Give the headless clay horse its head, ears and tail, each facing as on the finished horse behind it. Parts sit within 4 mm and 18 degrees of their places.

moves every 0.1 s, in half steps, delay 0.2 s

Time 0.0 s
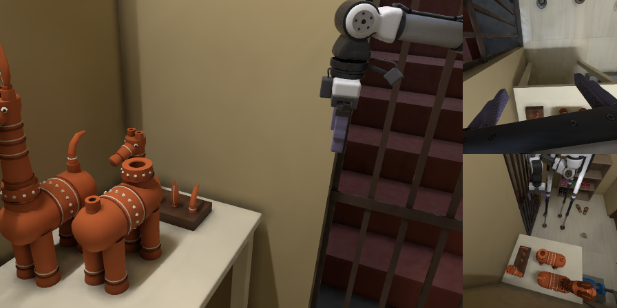C525 R555576433500600500477500403110e644530430

hold
B504501500
B513502500
B527505500
B541507501
B553509501
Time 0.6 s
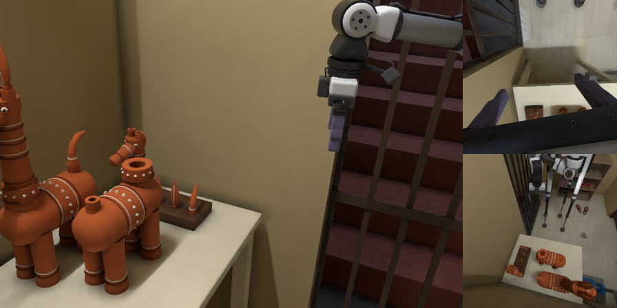C525 R550576434500600500477500403110e639530430

B560510501
B564511500
B565511501
B563511501
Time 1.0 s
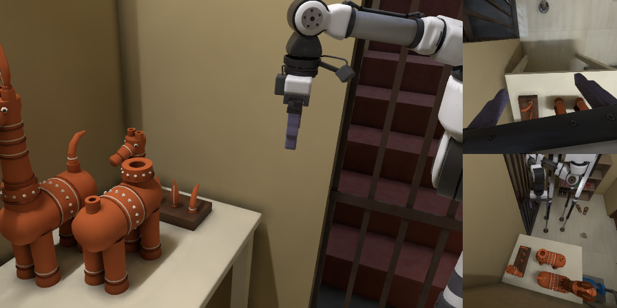C525 R526576435500600500478500403110e615530431

B558510501
B549508500
B537506500
B524504500
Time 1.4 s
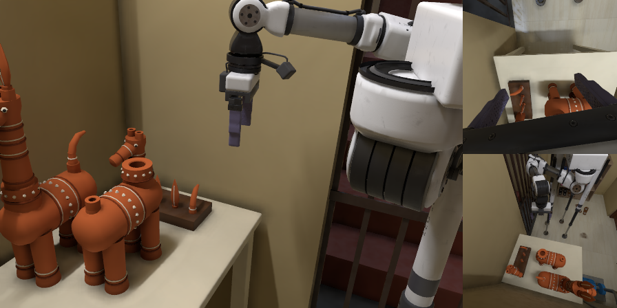C525 R501576435500600500478500402110e591530432

hold
hold
hold
hold
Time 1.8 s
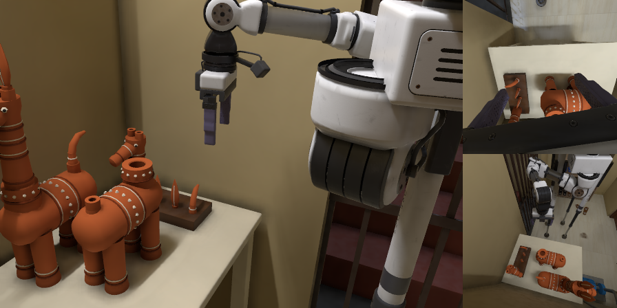C525 R495576436500600500478500402110e584530432

hold
hold
hold
R482504517504494501472
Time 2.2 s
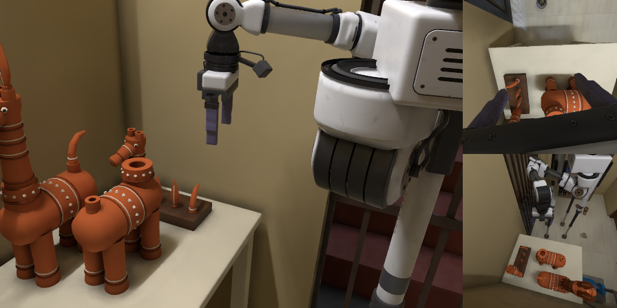C525 R495576436500600500478500402110e585530432

R460510537509486502500
R438516557518470499500
R425516569525456500500e433498530
R418516575528448497500e426492527
R419516579530444494500e432496524
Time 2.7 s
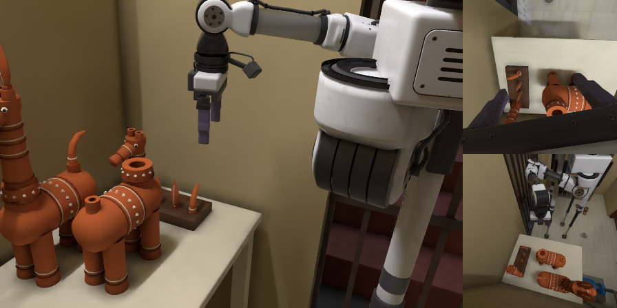C525 R486578444500600509492509401104e574530438

R421516576527440491500e427496521
R422516576523440486500
R424518573518440483500
R426520573513440480500
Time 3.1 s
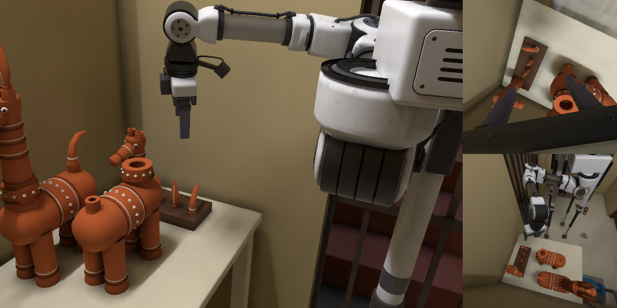C525 R470582460498597526532525409082e559530442

R424524573509440477500e418508511
R424526573504440476500e409508507
R422530576502440475500e402514503
R421532576499442473500e394520496
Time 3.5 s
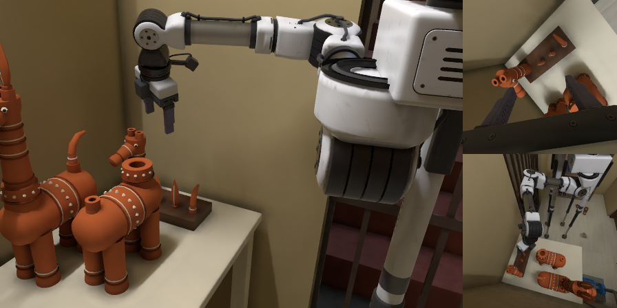C525 R455586474500595532570523432082e542532445

R423536571496446476500e386524492
R430538566494454479500
R449538552498466484500
R468532535500478492500
